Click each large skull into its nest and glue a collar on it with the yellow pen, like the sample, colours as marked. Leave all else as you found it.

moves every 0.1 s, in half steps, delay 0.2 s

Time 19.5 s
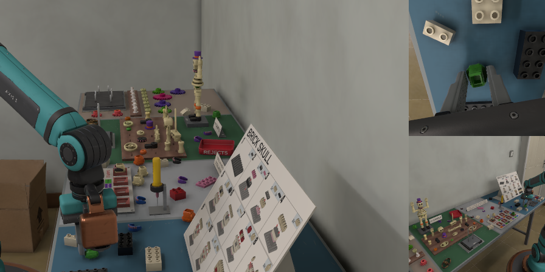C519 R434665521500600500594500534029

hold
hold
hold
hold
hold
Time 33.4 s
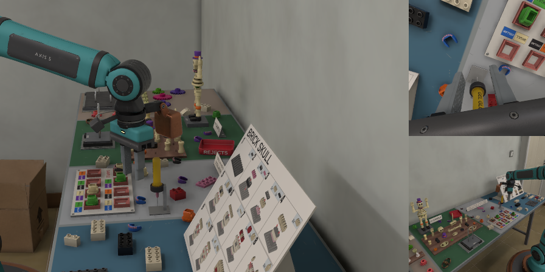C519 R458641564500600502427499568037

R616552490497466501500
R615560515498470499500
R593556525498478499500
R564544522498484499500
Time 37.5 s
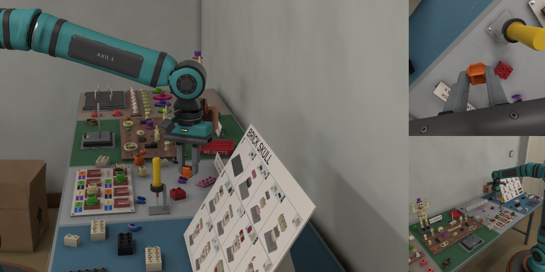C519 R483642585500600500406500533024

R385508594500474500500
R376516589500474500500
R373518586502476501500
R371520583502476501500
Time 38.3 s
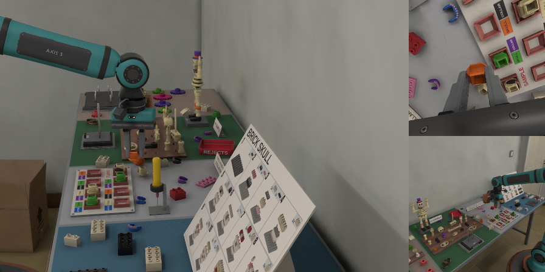C519 R443646616501600499400501504024

R384548575502476501500
R402546564502480501500
R424540548502484501500
R451526531502490501500
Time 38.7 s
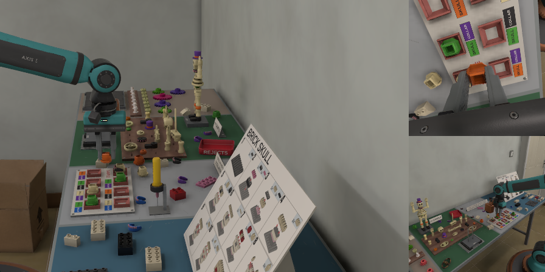C519 R423654629500600499401500489024

R474514515
R490504505
hold
hold
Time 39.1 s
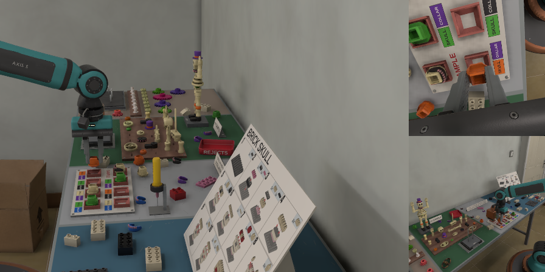C519 R417657632500600500401500485024

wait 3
R498510499
R498522499
R498530499
R498530499
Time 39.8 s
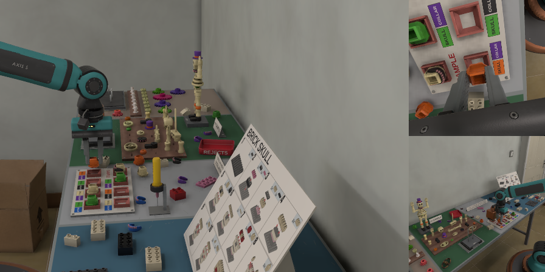C519 R417659632500600500401500485024

R498528499
R498526499
R498524499500500500500
R497530501
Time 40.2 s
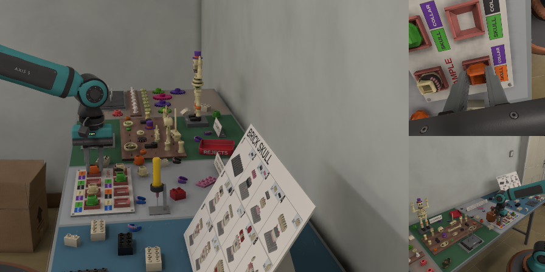C519 R417663632500600500401500485024

hold
hold
R498522499
R498514499
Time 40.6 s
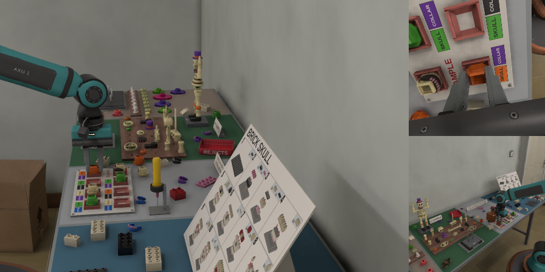C519 R417663632501600500401501485024

R498504499
R497496501
hold
R497494501
hold
hold
R498494499499500502513
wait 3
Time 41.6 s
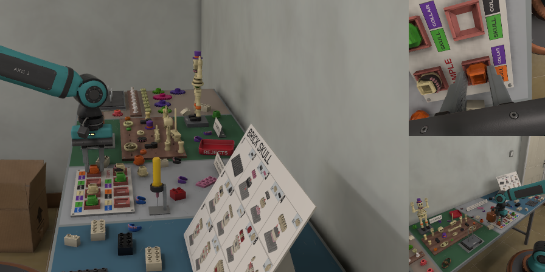C519 R417663632500600500401500485037

R497488501
R499468502
R513442511502494501500
R539422529504484501500
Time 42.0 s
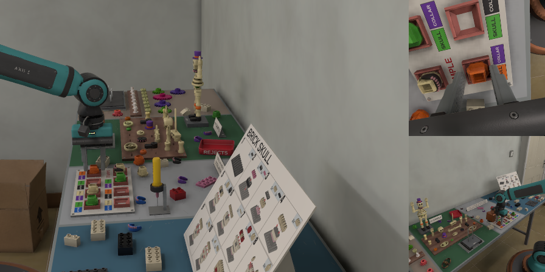C519 R417661632500600500401500485037

R570422551507468504500
R599438573511456505500
R612472583513448506500
R615510586513448506500
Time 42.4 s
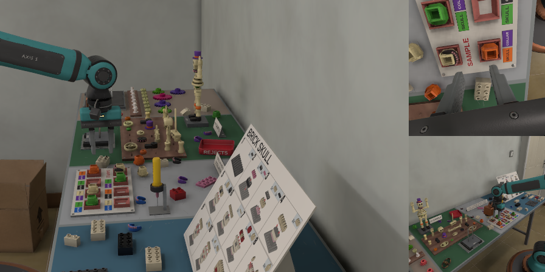C519 R427649640498600503405499470037

R599536573511456504500
R571544554508470500500
R542534532506484500500
R519518514
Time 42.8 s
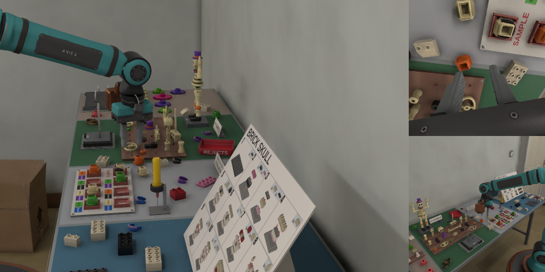C519 R445653653493599509416499445037

hold
hold
hold
hold
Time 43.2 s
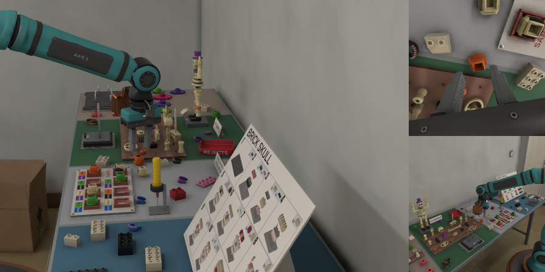C519 R447655655493599510418499443037

hold
hold
R499498497
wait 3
R498510499
R496524499
R496534501
R496536501
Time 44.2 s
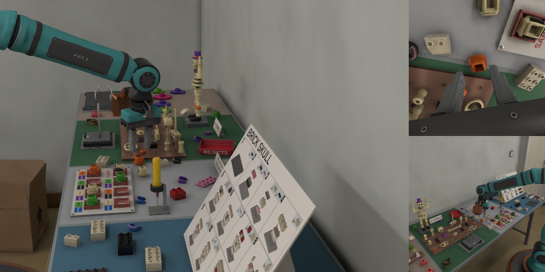C519 R447657655493599510418500443037

R497534501
R497530501
R497518501
hold
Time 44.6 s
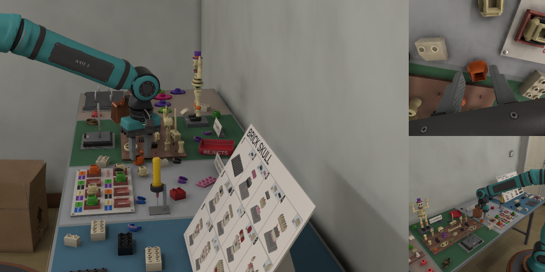C519 R447663655493599510418499443037

R496500499
hold
hold
R498498499501500498463
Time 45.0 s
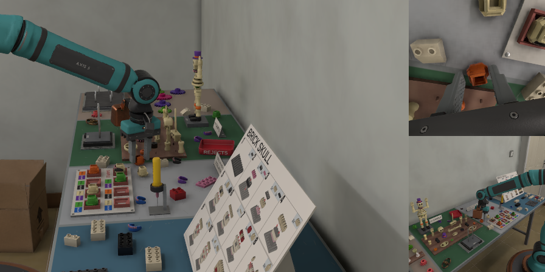C519 R447665655493599510418500443037

hold
hold
hold
R501494498
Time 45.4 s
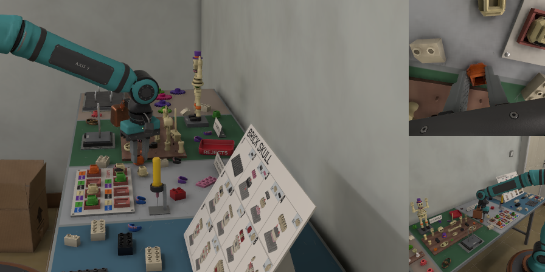C519 R447665655493599510418500443024

R501478498
R499454496
R497424484500504500500
R494402467500510500500
R489398429500518500500
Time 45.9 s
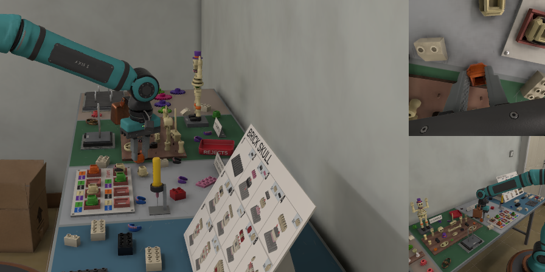C519 R447660655493599510418500443024

R485412395498528499500
R482442364498534499500
R480472351498536499500
R479504345498536499500
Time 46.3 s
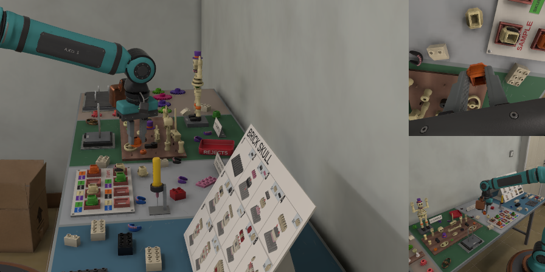C519 R445644643495599511412500453024

R481528347497534501500
R482552358497532501500
R484568376497530501500
R486566405498522499500
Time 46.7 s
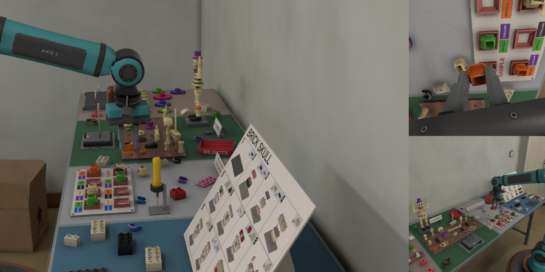C519 R443645617497599512404500473024

R489554436
R492534464
R497516484
hold
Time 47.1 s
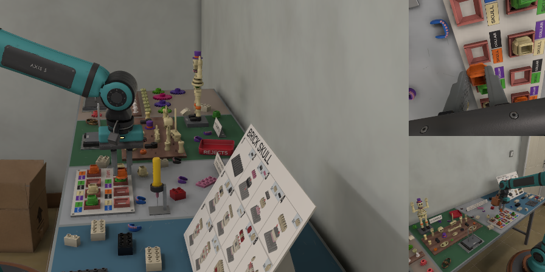C519 R441655601498599512401500484024

hold
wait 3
R498510499
R497524501502500501500
R497530501
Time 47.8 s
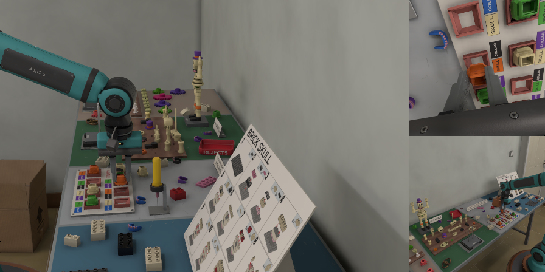C519 R441657600498599511401500484024

R497530501
R498528499
R498526499
R499524502
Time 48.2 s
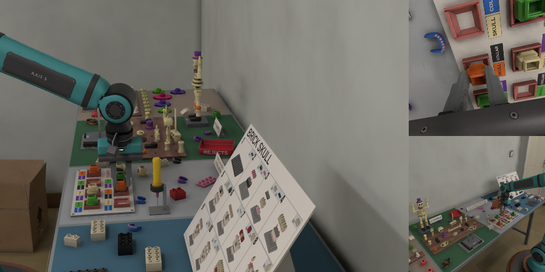C519 R441662600498599512401500484024

R497528501
R497530501
R497528501
R498522499
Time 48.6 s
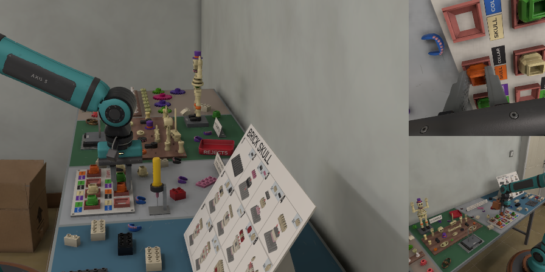C519 R441663600498599512401500484024

R498512499
R498504499
R498496499
R498494499
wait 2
R498494499499500502513
hold
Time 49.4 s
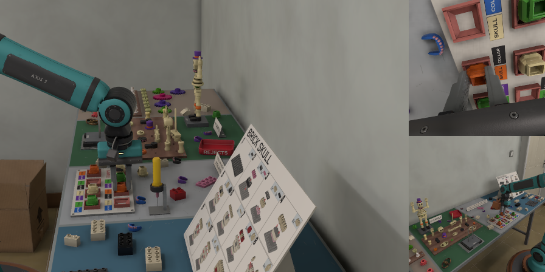C519 R441663600499599512401500484024

hold
hold
R498496499
R498480499
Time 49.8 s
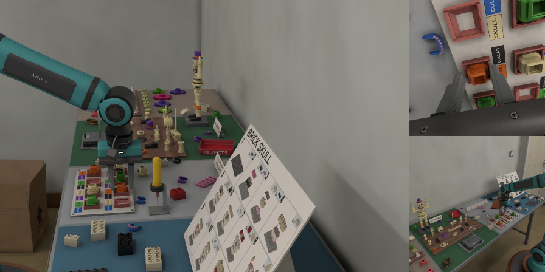C519 R441663600498599512401500484037

R500460500500502500500
R504432501497512501500
R513416506497526503500
R534424519493546508500
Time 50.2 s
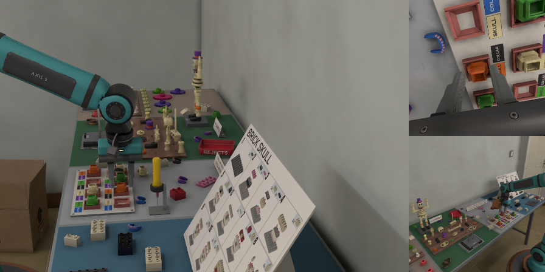C519 R441659600498599512401500485037

R557446532490562512500
R570474549486574512500
R571488562486578510500
R553496577485578508500
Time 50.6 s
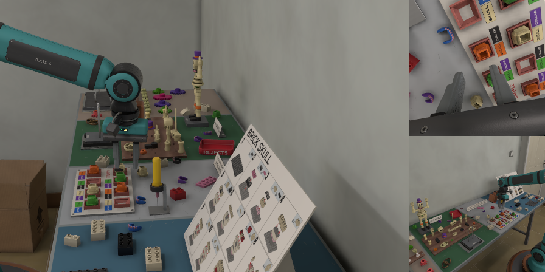C519 R448647604496600508401495513037

R535498589486578506500
R512498596486578506500
R492500598484578505500
R476514589484574503500
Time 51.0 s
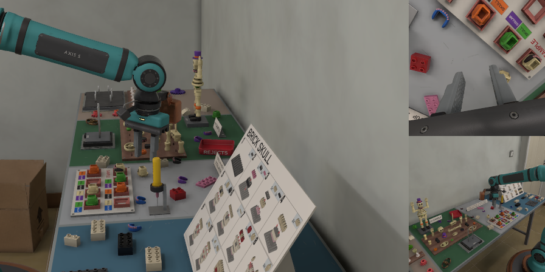C519 R457647617493600501418493557037

R470530575485568502500
R476544549491548501500
R485544527496530501500
R493532508
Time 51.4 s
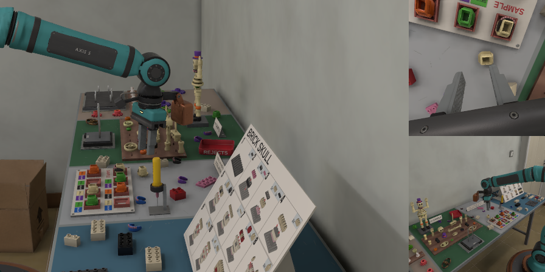C519 R453650632490599496450499587037

hold
R498502499
hold
hold
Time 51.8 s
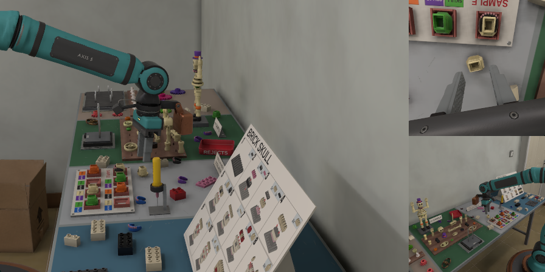C519 R452655634489599495458500591037

R499512497
R497526497
R495536496
R495536496
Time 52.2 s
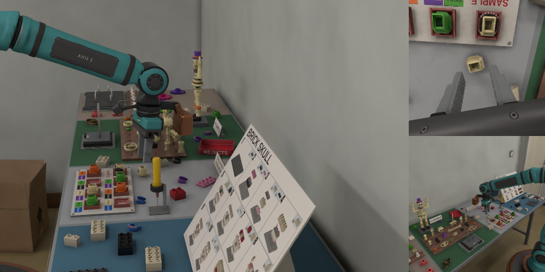C519 R452657634489599495458500591037

R495534496
R494530498
R496518499
hold
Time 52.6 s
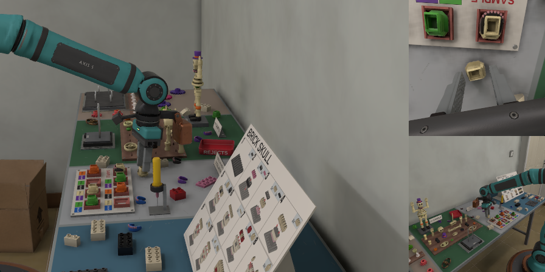C519 R452663633489599495458500591037

hold
hold
R498498499498500499463
hold
hold
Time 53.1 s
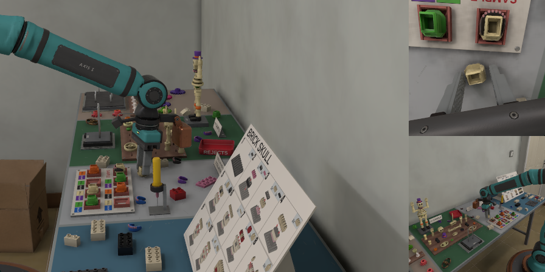C519 R451665633489599495458500591037

hold
R499496497
R499480497
R498456499
R497424497500510500500
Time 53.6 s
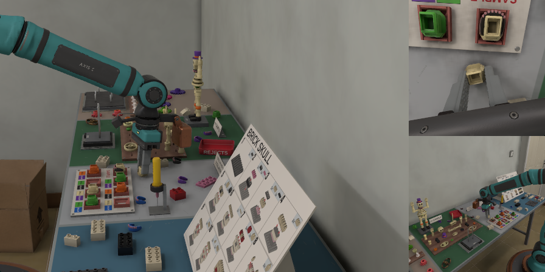C519 R451664633489599495458500591024

R492400493501524498500
R479396479501546496500
R465408464500566494500
R448440444499578496500
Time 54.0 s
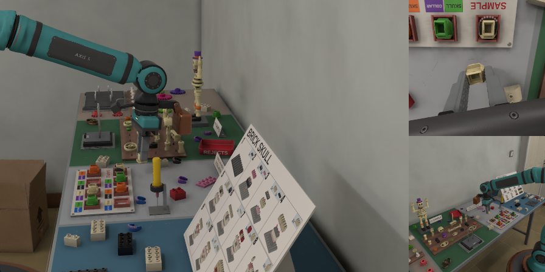C519 R450649632490599496470501595024

R441470427499582496500
R441490414499584496500
R450498407499584497500
R464500401501584498500
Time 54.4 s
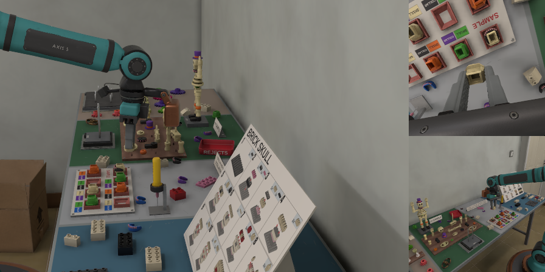C519 R441642621492600501518500598024

R478500397500582500500
R494500393502582501500
R508500394502582501500
R522502396502584501500
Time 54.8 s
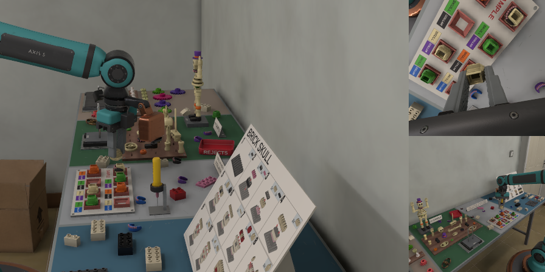C519 R437642603494600506563499578024

R530512403501582503500
R529540421501578504500
R524568443503570505500
R515578467501550503500
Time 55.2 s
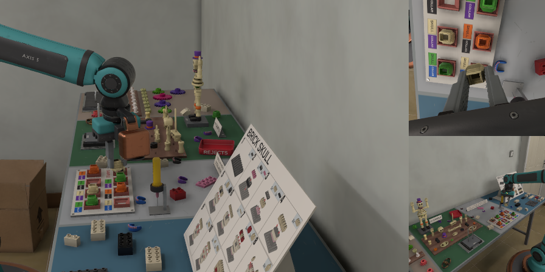C519 R441645587497599510593499538024

R507568483500530500500
R502540494
R501518498500504500500
hold
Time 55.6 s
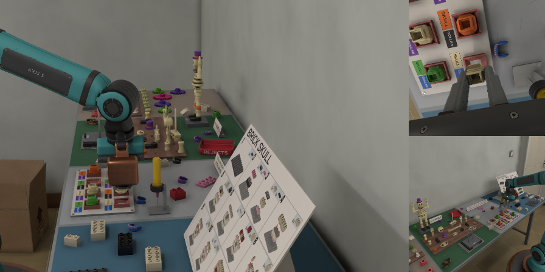C519 R444657583498599512599500515024

hold
hold
R497498501
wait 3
R497510501
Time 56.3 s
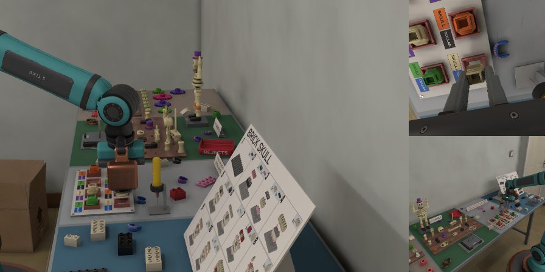C519 R444657583498599512599500515024

R497522501
R497530501
R497530501
R497526501
R497524501
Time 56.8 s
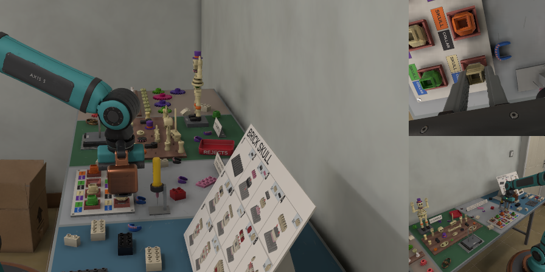C519 R444661583498599512599501515024

R497524501
R497530501
R497532501500502500500
hold
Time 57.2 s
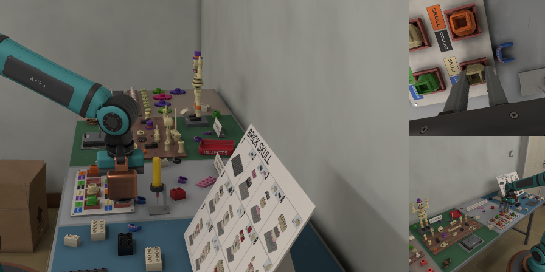C519 R443663583498599512599500515024

R497524501
R497514501
R497506501
R498498499
R498496499499500502500
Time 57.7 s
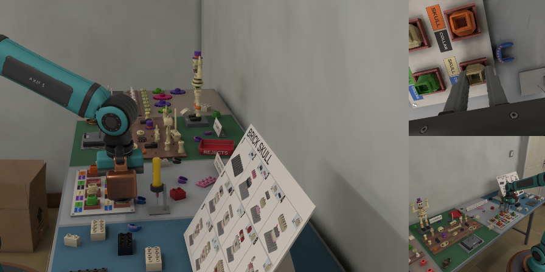C519 R443663583499599512599499515024

hold
hold
R498494499
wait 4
R498494499499500502513
hold
hold
hold
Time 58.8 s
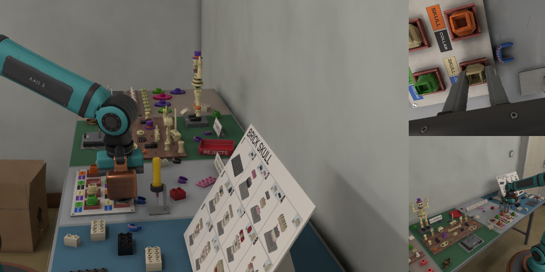C519 R443663583499599512599499515037

R499488502
R499470502
R498450512498500499500
R497436530497498497500
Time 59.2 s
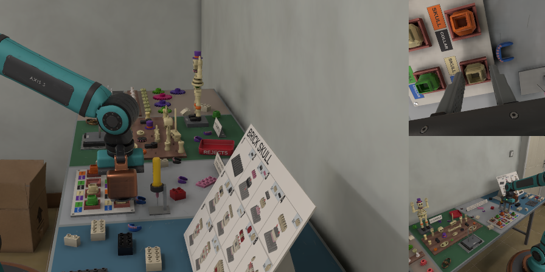C519 R443662583498599512599500515037

R494428561494494494500
R494424594490490491500
R492424619488486490500
R494432634488484490500
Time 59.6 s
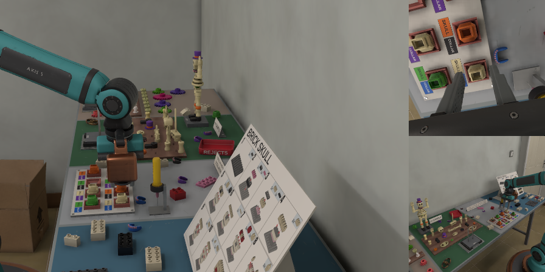C519 R443651589500600509599498517037

R496444641488482490500
R496458646487482488500
R498470648487482488500
R501482651487480488500
